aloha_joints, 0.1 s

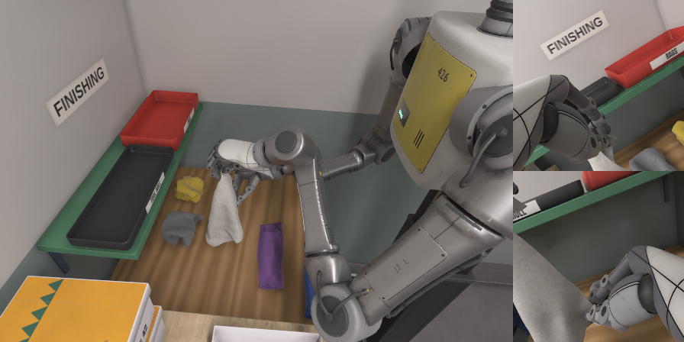R joints -8 11 -36 108 -21 -35 94, 526 -46 203, 38 72 -58, 89 -45 3, 0, tips 17 42 135, 25 53 135, 7 53 136, -11 52 131. L joints 26 19 -54 125 -15 -84 61, 553 -3 368, 36 -19 -91, -91 11 -39, 0, tips 18 -46 133, 25 -60 135, 7 -58 135, -11 -54 131. Torso joints 937. Base. Camera 437 574 885, 3 -75 -66, -100 -8 4
[0.449, 0.326, -0.948, 2.185, -0.260, -1.458, 1.064, 0.00, 0.018, -0.046, 0.133, 0.025, -0.060, 0.135, 0.007, -0.058, 0.135, -0.011, -0.054, 0.131, -0.132, 0.199, -0.636, 1.889, -0.359, -0.615, 1.637, 0.00, 0.017, 0.042, 0.135, 0.025, 0.053, 0.135, 0.007, 0.053, 0.136, -0.011, 0.052, 0.131, 0.937, 0.000, 0.000, 0.000]

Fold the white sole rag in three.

[0.423, 0.360, -0.932, 2.196, -0.259, -1.442, 1.080, 0.00, 0.019, -0.059, 0.128, 0.023, -0.051, 0.131, 0.006, -0.053, 0.133, -0.011, -0.054, 0.131, -0.098, 0.225, -0.664, 1.900, -0.375, -0.676, 1.605, 0.00, 0.020, 0.064, 0.128, 0.022, 0.041, 0.131, 0.006, 0.046, 0.133, -0.011, 0.052, 0.131, 0.938, 0.000, 0.000, 0.000]
